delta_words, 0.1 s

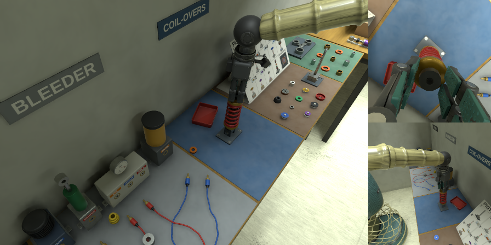R 181 590 671, 0 100 0, -28 0 -96, 40. Camera 818, -1 74 67, 100 1 0

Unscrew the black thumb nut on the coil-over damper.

R right 0 cw 26
